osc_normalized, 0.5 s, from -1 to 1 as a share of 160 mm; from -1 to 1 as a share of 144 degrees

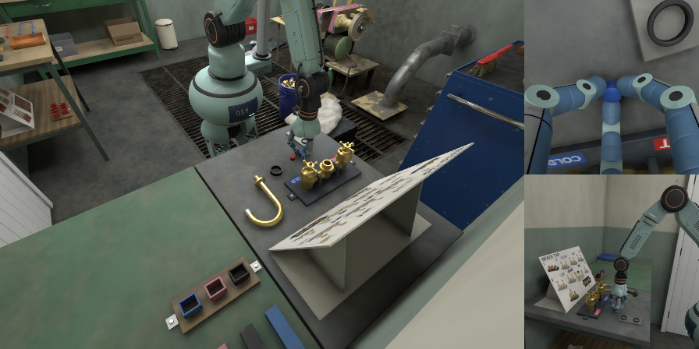R 452 17 16, 0 0 -100, 73 68 0, 12, tips 0 -14 146, 12 7 146, -13 7 146. Base. Camera 919 -479 600, -57 39 -72, 57 82 0

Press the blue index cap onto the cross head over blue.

[0.080, -0.065, 0.302, 0.000, 0.000, 0.017, 1.00, 0.000, 0.000, 0.000, -0.008, 0.000, -0.007, 0.006, -0.006, -0.007, 0.000, 0.000, 0.000]
